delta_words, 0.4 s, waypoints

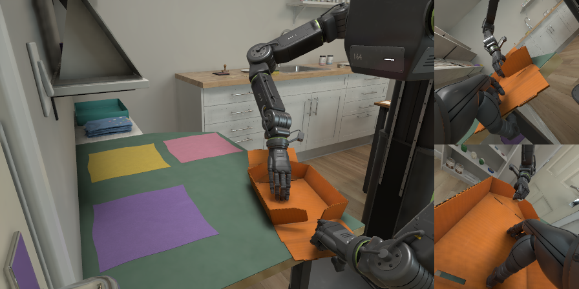R 186 421 706, -1 100 0, -3 0 -100, 81, tips 12 -11 103, 18 89 104, 4 89 105, -10 90 103, -23 86 87. L 232 440 475, -15 88 45, 27 47 -84, 27, tips 13 -12 90, 13 -66 91, 5 -36 62, -8 -34 55, -18 -33 50. Base. Camera 435, 0 37 93, 100 1 0

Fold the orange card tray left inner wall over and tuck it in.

R right 1 down 7 away 1 tipaway 1 close 1t500500500i500500500m500501501r500500500l500502500 L left 3 up 18 away 14 tipaway 0 open 1t500500500i499499499m500500500r500500500l500500500 B500500500
